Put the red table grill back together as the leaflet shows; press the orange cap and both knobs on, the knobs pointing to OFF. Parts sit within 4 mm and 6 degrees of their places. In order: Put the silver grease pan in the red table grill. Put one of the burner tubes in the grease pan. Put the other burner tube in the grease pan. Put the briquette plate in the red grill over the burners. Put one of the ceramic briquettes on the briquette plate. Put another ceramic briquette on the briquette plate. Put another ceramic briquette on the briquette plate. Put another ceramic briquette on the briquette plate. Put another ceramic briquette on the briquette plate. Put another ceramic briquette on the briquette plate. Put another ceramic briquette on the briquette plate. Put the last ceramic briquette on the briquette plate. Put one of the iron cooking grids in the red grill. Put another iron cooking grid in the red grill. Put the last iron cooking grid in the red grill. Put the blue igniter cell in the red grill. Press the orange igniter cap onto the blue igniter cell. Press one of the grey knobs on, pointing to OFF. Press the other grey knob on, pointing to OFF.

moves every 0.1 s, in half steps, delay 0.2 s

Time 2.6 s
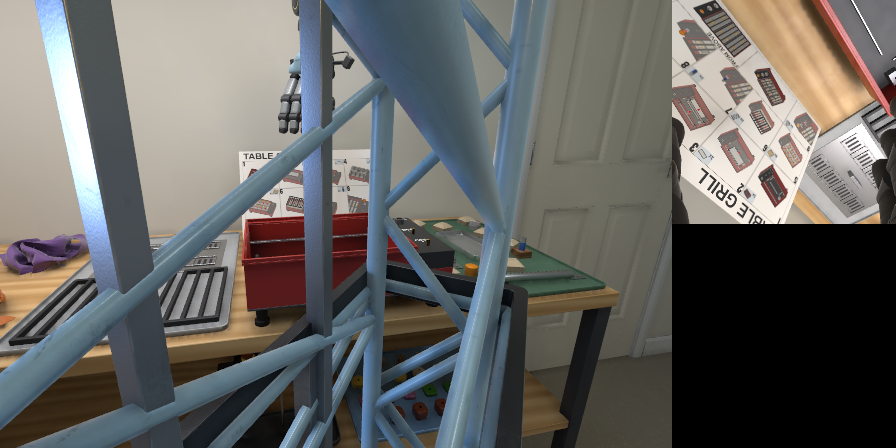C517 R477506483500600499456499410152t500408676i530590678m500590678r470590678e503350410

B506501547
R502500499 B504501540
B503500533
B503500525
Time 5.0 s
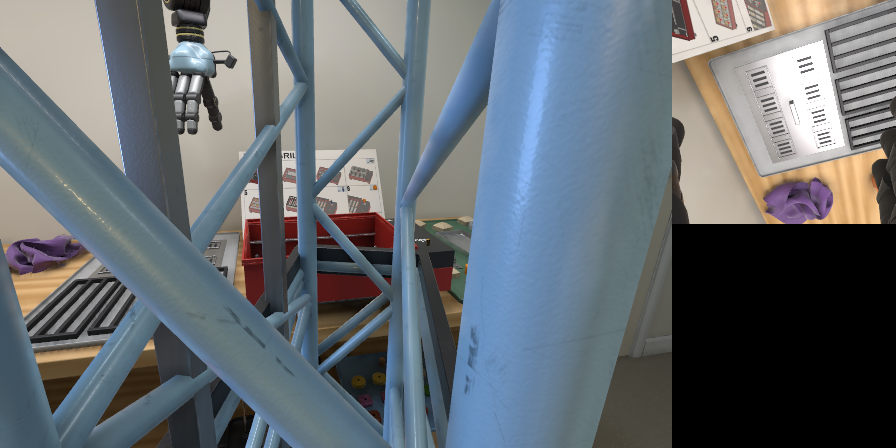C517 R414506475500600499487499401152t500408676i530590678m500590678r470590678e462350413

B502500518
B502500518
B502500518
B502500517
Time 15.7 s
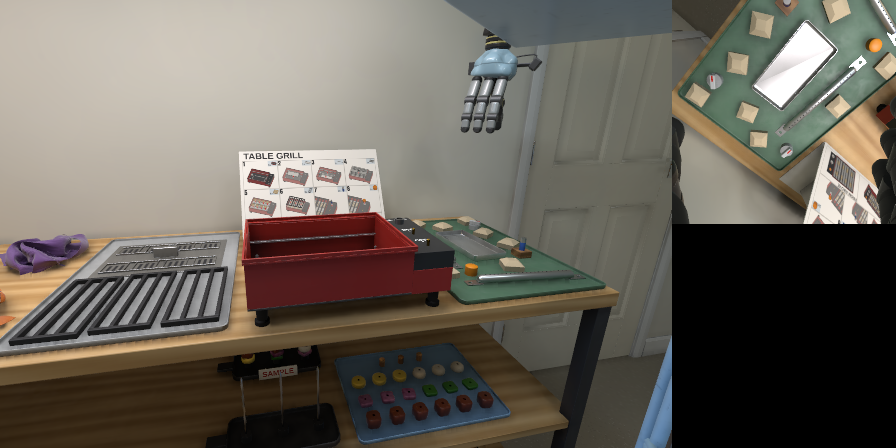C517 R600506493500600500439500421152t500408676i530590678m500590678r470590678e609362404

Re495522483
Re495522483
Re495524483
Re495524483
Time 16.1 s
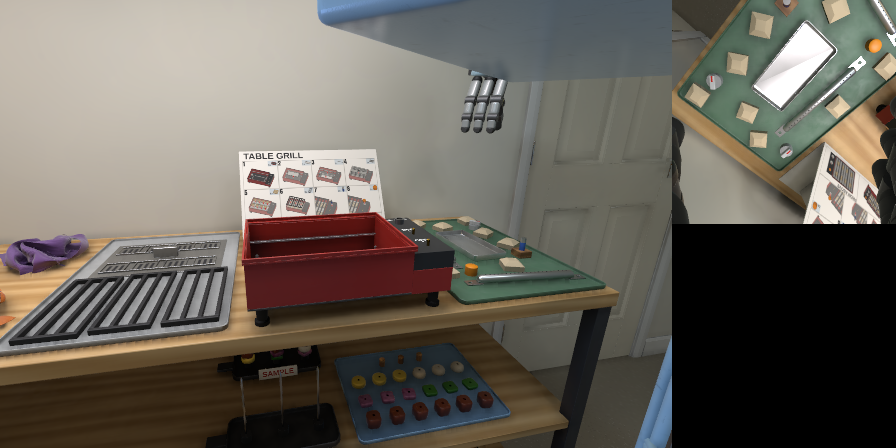C517 R600506493500600500439500421152t500408676i530590678m500590678r470590678e609365401

Re495524483
Re495524483
Re495526485
R499500498e495526485
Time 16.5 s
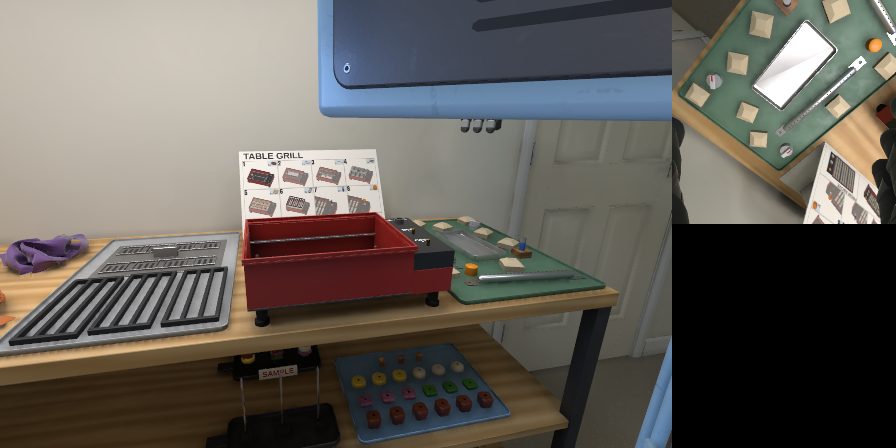C517 R600506493500600500439500421152t500408676i530590678m500590678r470590678e607372397

Re494526485
Re494526485
Re494526485
Re495522489
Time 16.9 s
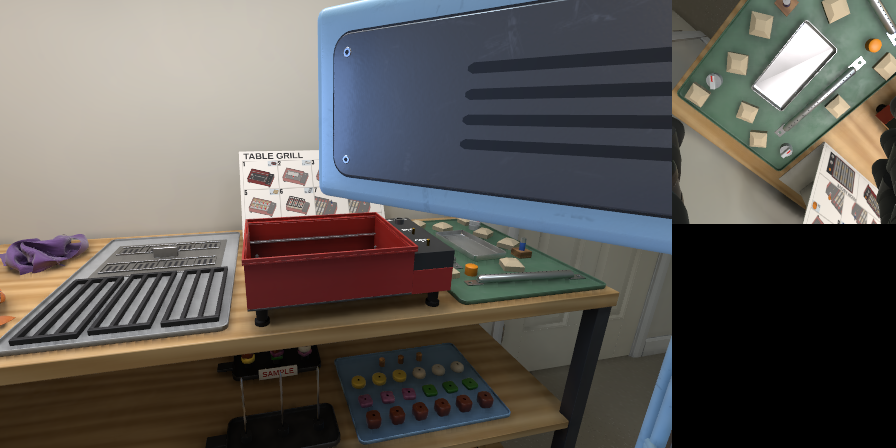C517 R600506493500600500439500421152t500408676i530590678m500590678r470590678e606377393

R500502500e496520491
Re497516493
Re498514494
Re498510494
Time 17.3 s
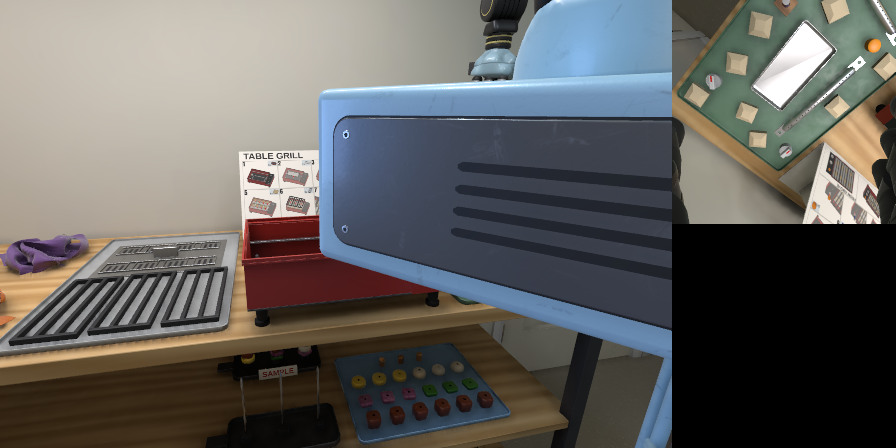C517 R600506493500600500439500421152t500408676i530590678m500590678r470590678e605381391

hold
Re498508496
hold
hold
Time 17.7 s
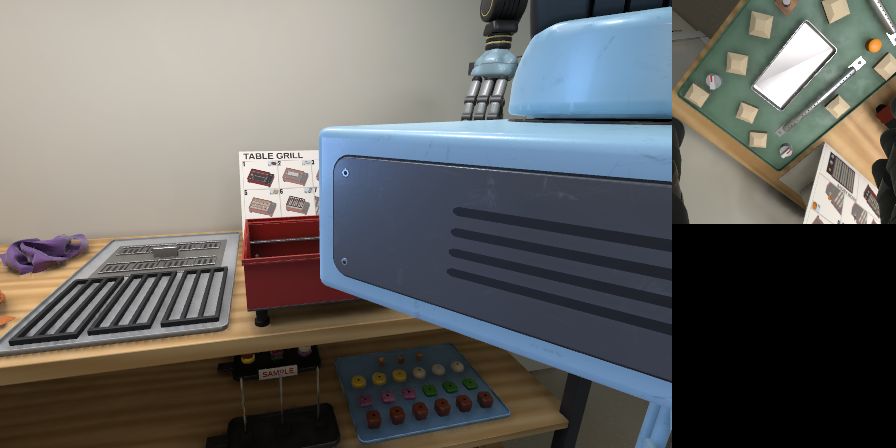C517 R600506493500600500439500421152t500408676i530590678m500590678r470590678e604383390

hold
hold
hold
R499506498e500506500
R499516498e500516500
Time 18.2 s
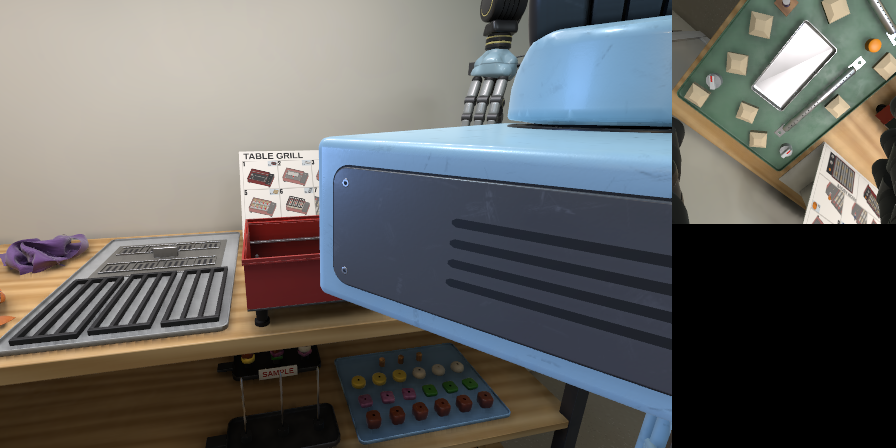C517 R600506493500600500439500421152t500408676i530590678m500590678r470590678e604383390

R500528500e500528500
R500538500e500538500
R500546500e501544502
R500552500e502546504
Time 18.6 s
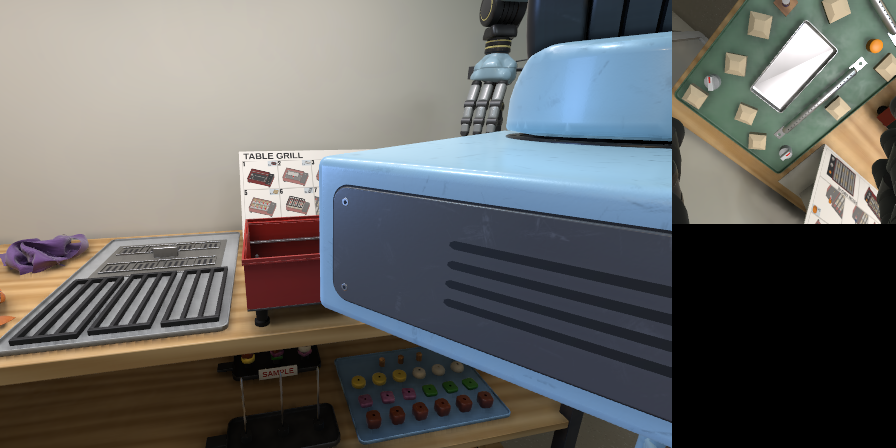C517 R600510493500600500439500421152t500408676i530590678m500590678r470590678e604389390

R500548500e501544502
R500546500e500544500
R499542498e500544500
R499542498e500544500
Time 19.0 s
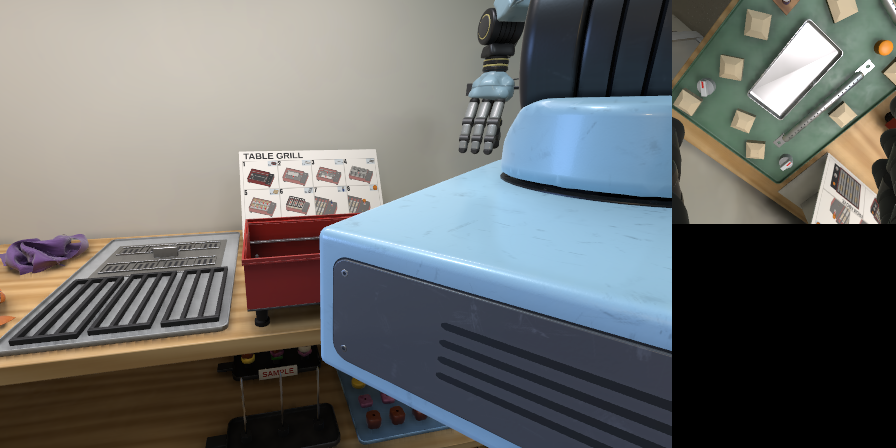C517 R600521493500600500439499421152t500408676i530590678m500590678r470590678e605398391

R500542500e500542500
R500540500e500542500
R500542500e500542500
R500542500e500542500
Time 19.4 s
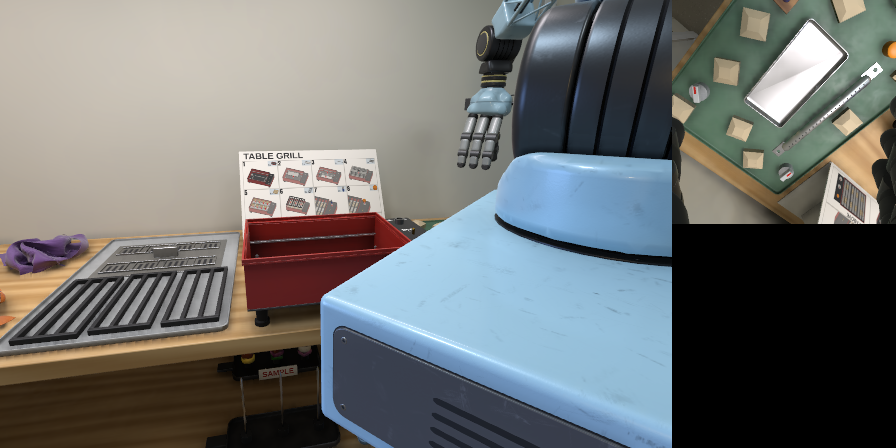C517 R600529493500600500439499421152t500408676i530590678m500590678r470590678e605405391

R500540500e500540500
R500538500e500540500
R499538498e499540498
R499542498e500542500
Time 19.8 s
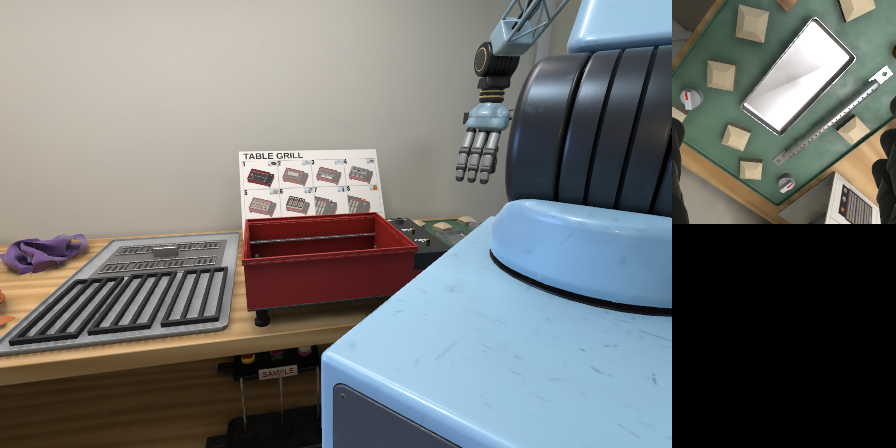C517 R600539493500600500439500421152t500408676i530590678m500590678r470590678e605416391

R500542500e500542500
R500542500e500542500
R500538500e499542498
R500532500e498540496
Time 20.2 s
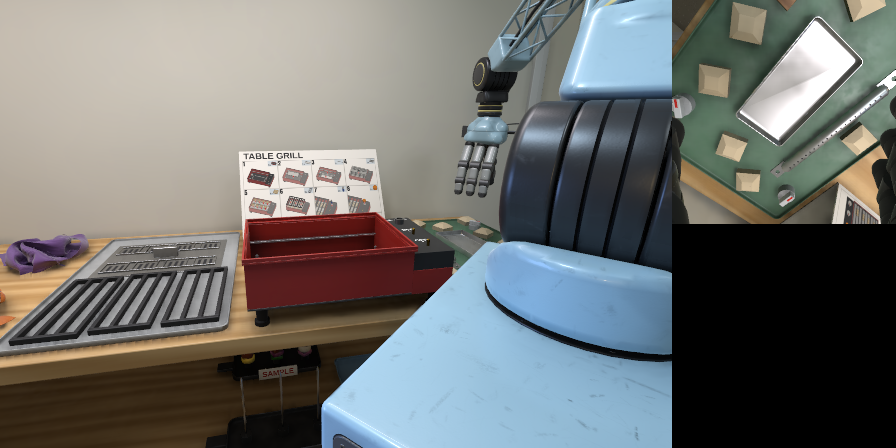C517 R600547493500600500439500421152t500408676i530590678m500590678r470590678e605425391

R500520500e498528496
R500510500e499514498
hold
hold
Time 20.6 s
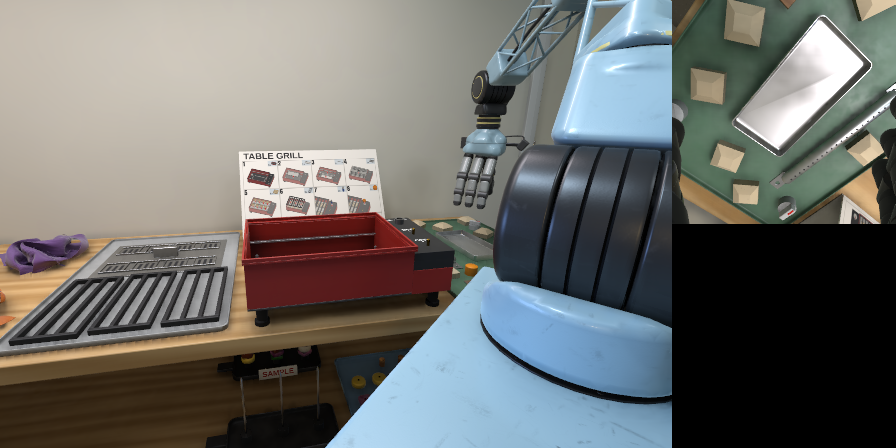C517 R600553493500600500439500421152t500408676i530590678m500590678r470590678e604431390

hold
hold
R494504496500506500500t500501500i500499500m500499500r500499500
R488508492500514500500t500504500i500495500m500495500r500495500
R483516490500528500500t500508500i500492500m500492500r500492500
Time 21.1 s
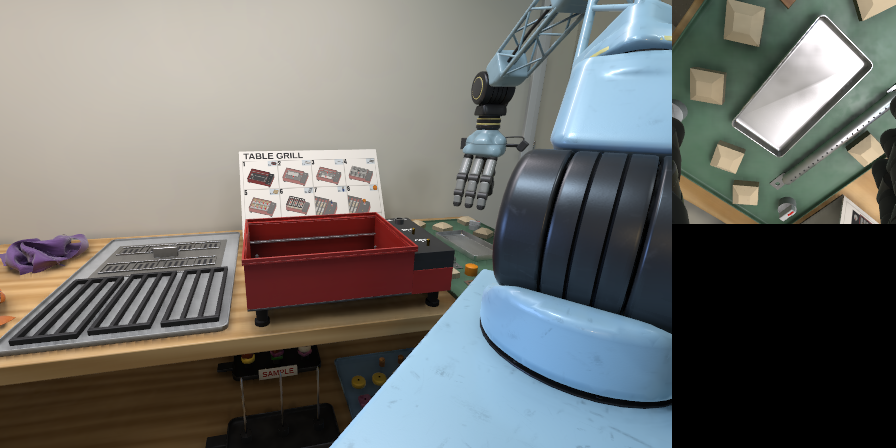C517 R600553493500600500439500421152t500408676i530590678m500590678r470590678e604431390

R482524488500544500500t500510500i500491500m500491500r500491500
R483534490500556500500t500510499i500491499m500491499r500491499
R486540493500562500500t500509499i500490499m500490499r500490499
R492540497500556500500t500507500i500490500m500490500r500490500
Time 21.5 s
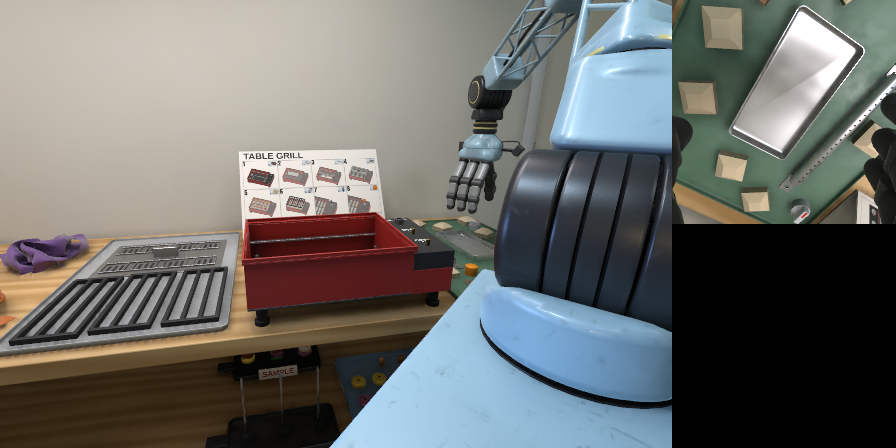C517 R597557491500600500424499435143t500416677i530581679m500581679r470581679e601430391

R497534497500544500500t500506500i500495500m500495500r500495500
R499524498502526499500t500506500i500495500m500495500r500494500
R499516498502510499500t500507500i500495500m500495500
R500508500500502500500t500506502i500494501m500494501r500494501
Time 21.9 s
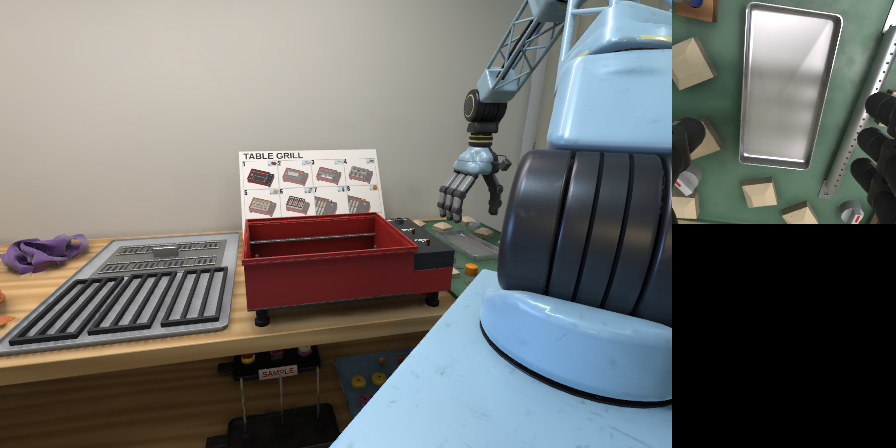C517 R595565490500600499404500472121t500426676i530570678m500570678r470570678e596430395

Rt500497499i500499500m500499500r500499500
Rt500499499i500499500m500499500
R499500498t500501499i500499500m500499500r500499500
Rt500519501i500491501m500491501r500491501
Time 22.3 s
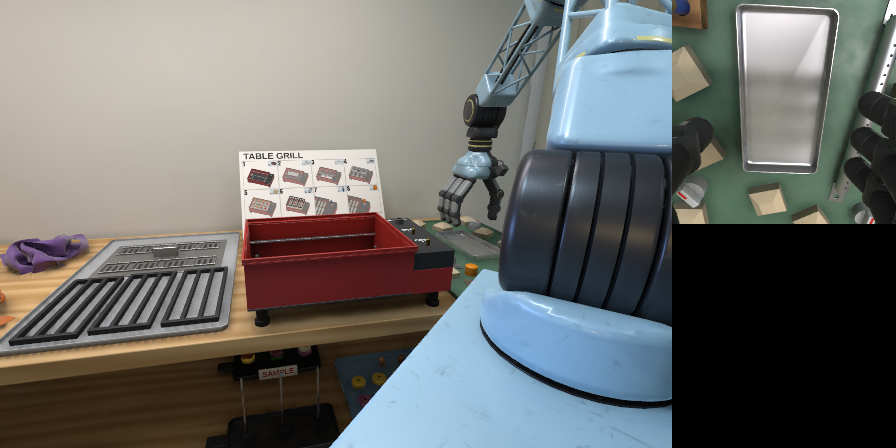C517 R595567490500600500403500474113t500429676i530565678m500565678r470565678e596431395

Rt500503500i500501500m500501500r500501500
R500506500r500503500
R500516500
R501532502
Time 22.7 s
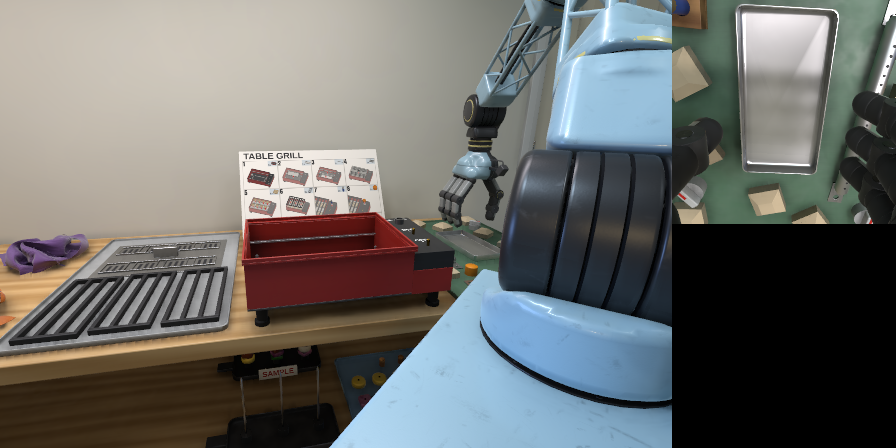C517 R595567490500600500403500474105t500436677i530564679m500564679r470564679e596431395

R501550502
R501560502
R500560500
R500550500t500505500i500497500m500497500r500498500
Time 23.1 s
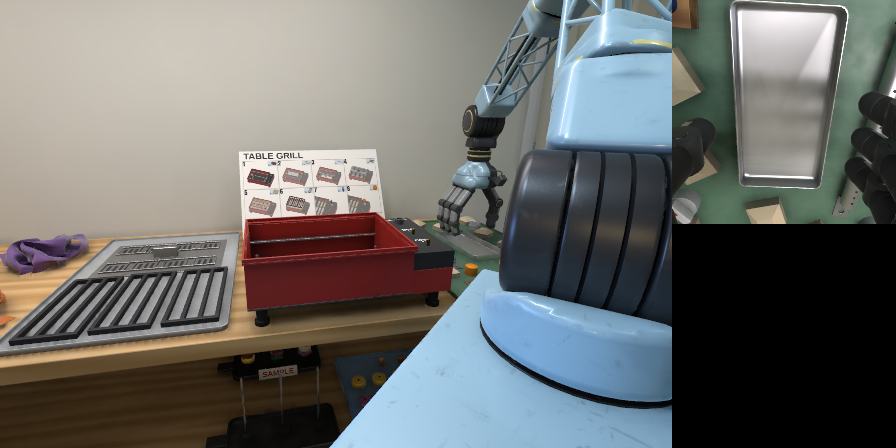C517 R596577490500600500403500474110t500433676i530566678m500566678r470566678e597435400

R500536500t500506500i500494500m500494500r500494500
R499522498i500491500m500491500r500491500
R499510498t500502500i500495500m500495500r500496500
R500504500i500495500m500495500r500496500
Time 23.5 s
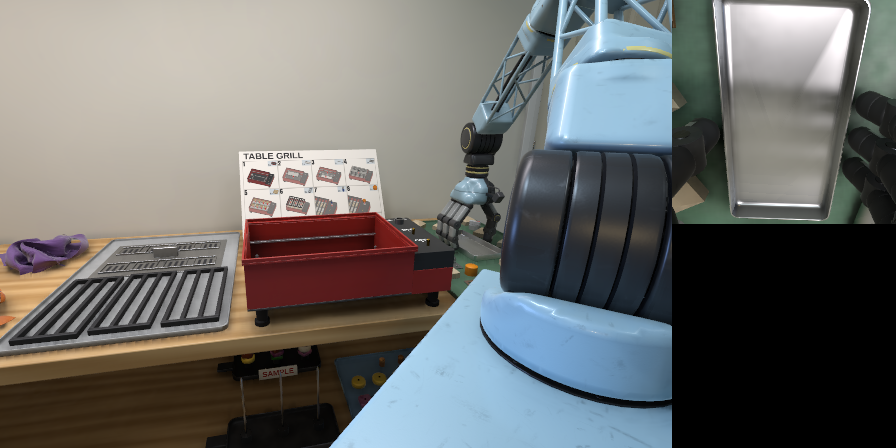C517 R595585490500600500403500474100t500437676i530560678m500560678r470560678e598439403

Rt500499500i500499500m500499500r500500499
Rt500504500i500498500m500498500r500497500
Rt500510500i500496500m500496500r500496500
Rt500511500i500495500m500495500r500495500
Rt500513500i500492500m500492500r500492500
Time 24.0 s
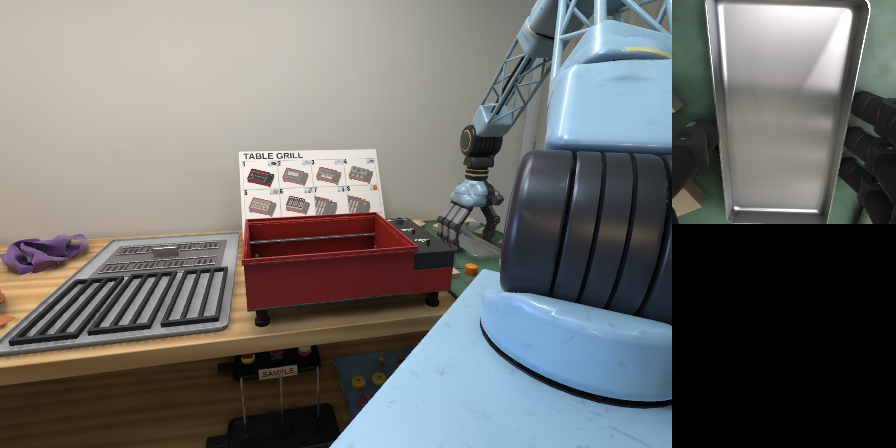C517 R595586490500600500403500474096t500438676i530558678m500558678r470558678e598439404

hold
R500494500i500492500m500492500r500492500
R500486500t500513500
R499468498
R497446499500502500500
R493424494500510500500
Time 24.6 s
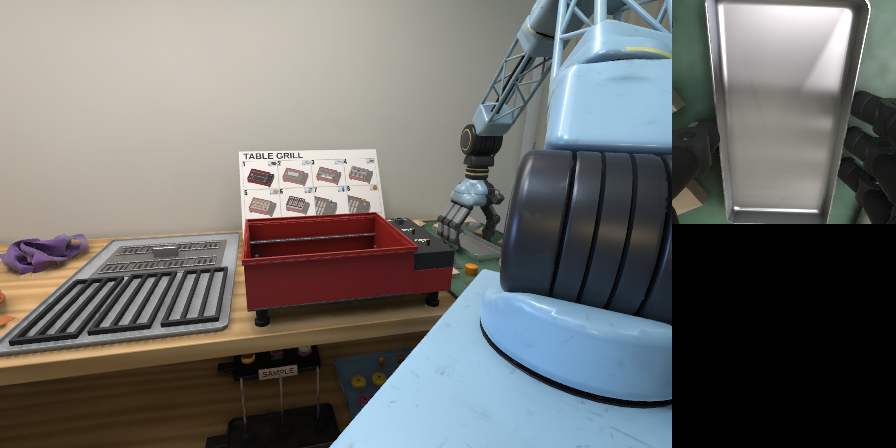C517 R595585490500600500403500474095t500438676i530557678m500557678r470557678e598439403

R487406490500522500500e477452458
R478398484500530500500e469446453
R467400479500536500500e459446450
R451410471500538500500
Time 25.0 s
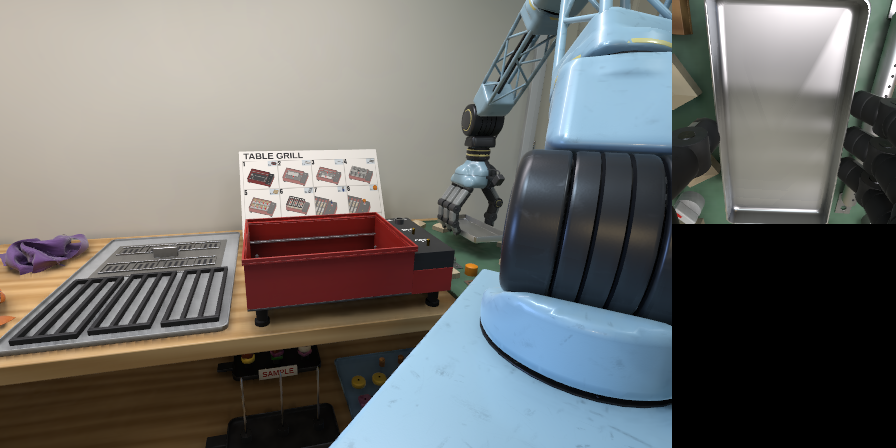C517 R594567489500600500401500485095t500438676i530557678m500557678r470557678e593428393

R438422462498538501500
R427440453498538501500
R421460447498538501500
R413476444498538501500
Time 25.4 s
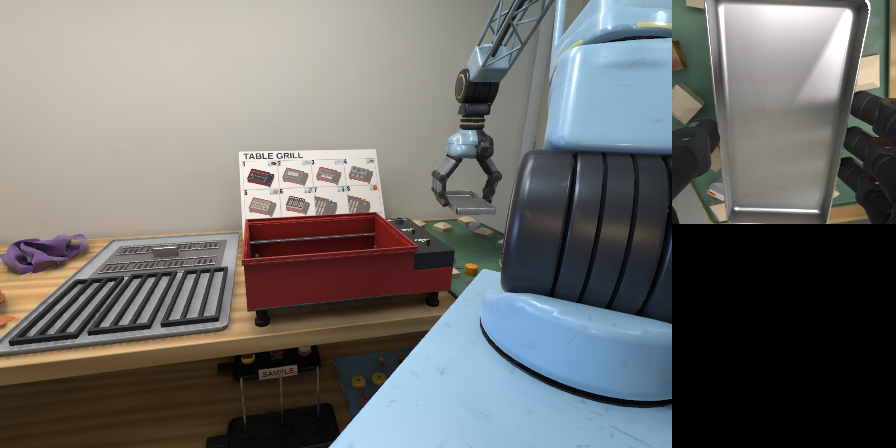C517 R583549482500600501401500512095t500438676i530557678m500557678r470557678e581417382

R410488443498538501500
R410496443498538501500
R410500443500538500500
R409498441500538500500
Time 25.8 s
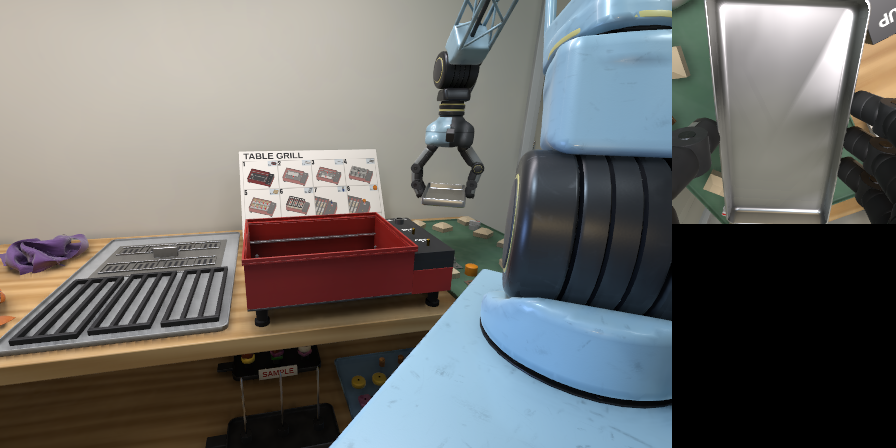C517 R564545470500600500408500540095t500438676i530557678m500557678r470557678e570410373

R409498441498536501500
R409500441499538503500
R409500441499538503500
R409498441498538501500
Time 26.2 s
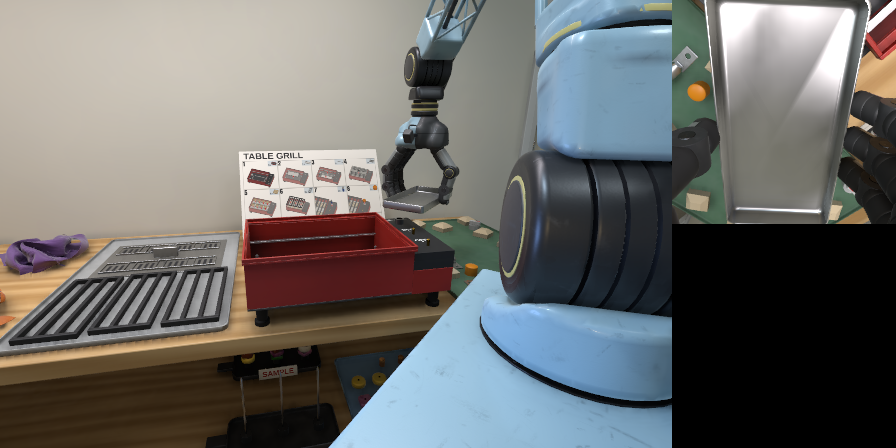C517 R545545458501600500423500564095t500438676i530557678m500557678r470557678e560406365

R410498443498538501500e474490470
R410500443500538500500e477492471
R411500440501538502500
R409500441499538503500
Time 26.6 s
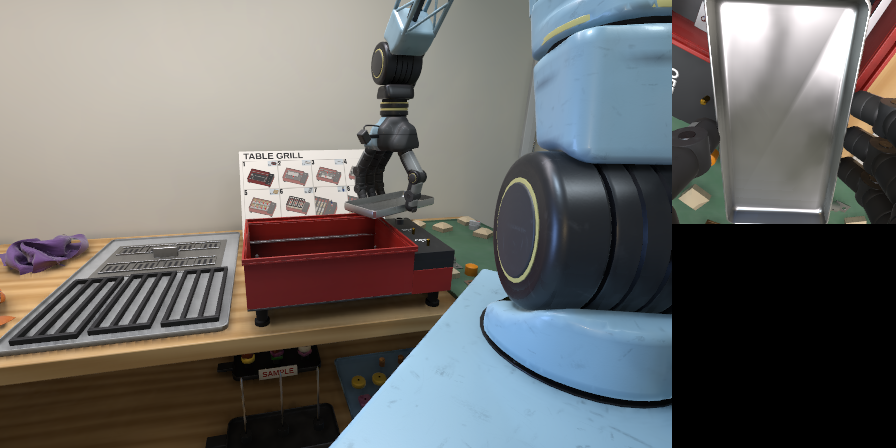C517 R526545446501600500445500583095t500438676i530557678m500557678r470557678e553403358

R407502442499538503500
R411504445498532501500
R415506445498524501500
R430508454499516503500
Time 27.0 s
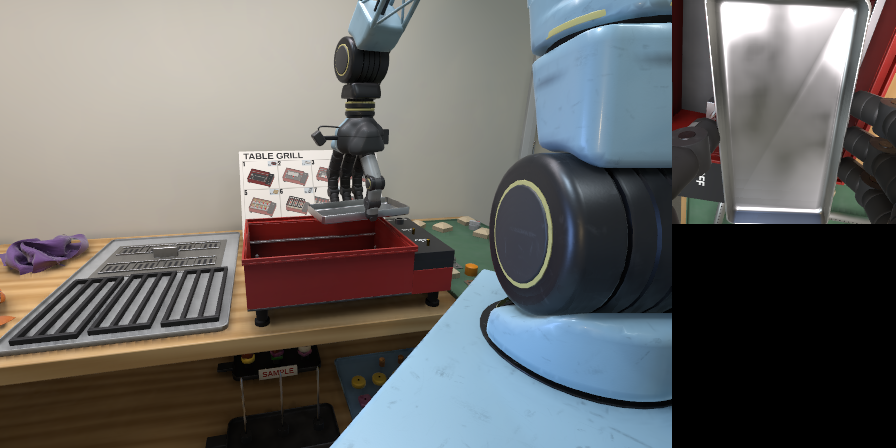C517 R507545433500600500470500595095t500438676i530557678m500557678r470557678e548402353

R449512468501508502500
R471512482
R486510493
R497504497498500501500
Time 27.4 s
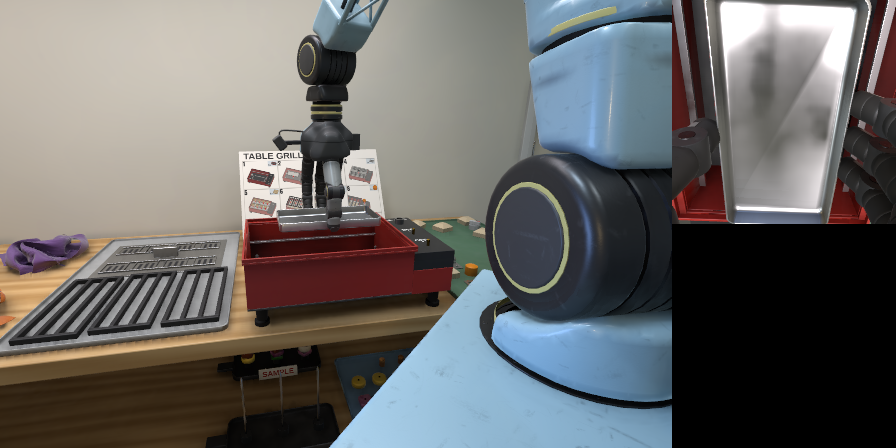C517 R493547424500600501480500598095t500438676i530557678m500557678r470557678e544402353

hold
hold
hold
R502512504
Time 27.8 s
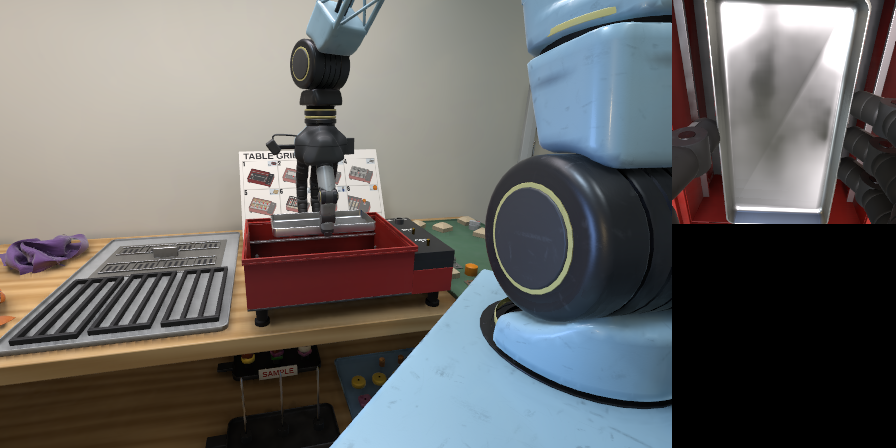C517 R492549424500600500480500598095t500438676i530557678m500557678r470557678e544402354

R503526503
R503546503
R501560502
R500568500
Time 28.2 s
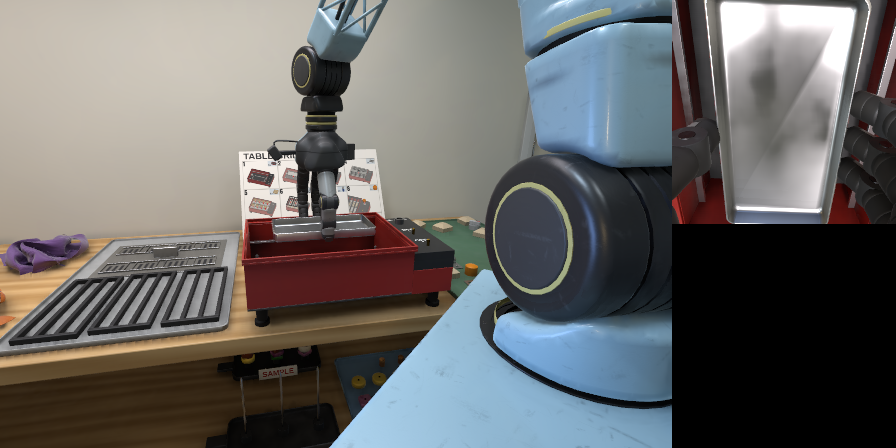C517 R493554424500600500480500598095t500438676i530557678m500557678r470557678e543404358

R500568500
R499564498501500502500e489522555
R500556500
R503540501
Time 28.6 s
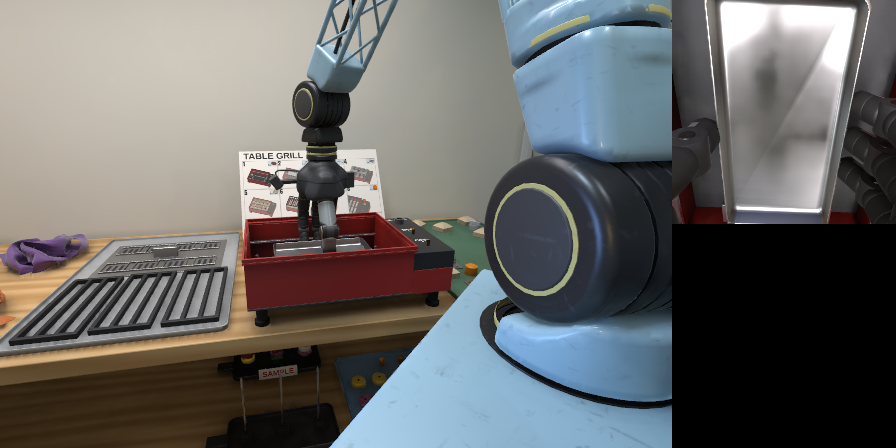C517 R492568424500600499480500598095t500438676i530557678m500557678r470557678e540408370

R500526500t500510500i500495500m500495500r500495500
R499514498t500503500i500498500m500498500r500498500
R500508500t500499500i500501500m500501500r500501500
hold
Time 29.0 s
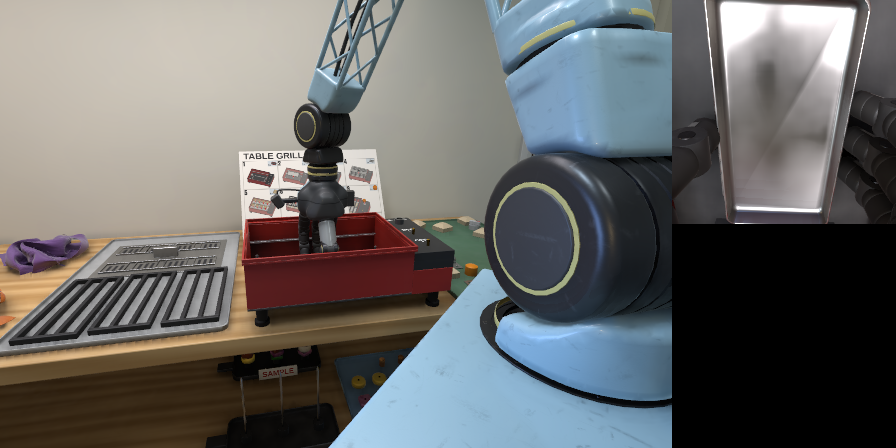C517 R493575424499600500480500598096t500438676i530557678m500557678r470557678e538411375

Ri500501500m500501500r500501500
Rt500499500i500501500m500501500r500501500
R499502498t500497500i500503500m500503500r500503500
Rt500495500i500507500m500507500r500507500
Ri500507500m500507500r500507500
